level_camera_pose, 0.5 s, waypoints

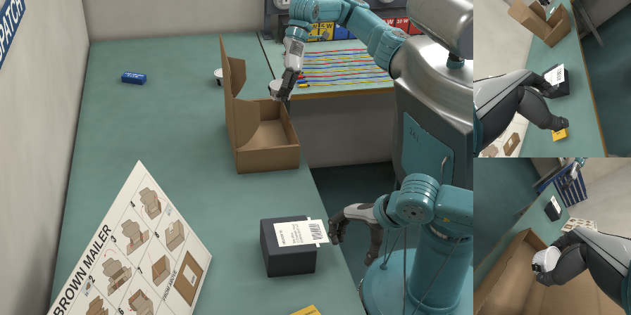R 122 801 1416, -34 94 3, -7 0 -100, 60, tips 16 12 125, 21 94 127, 5 81 125. L 231 852 841, -14 99 -10, 62 1 -79, 64, tips 15 -7 124, 21 -86 125, 4 -87 125. Base. Camera 1753, -1 59 81, 100 1 0
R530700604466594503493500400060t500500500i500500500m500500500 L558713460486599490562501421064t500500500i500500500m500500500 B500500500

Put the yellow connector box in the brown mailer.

R530700604466594503493500400045t499513499i499499500m500493498 L535721442484598492548500412064
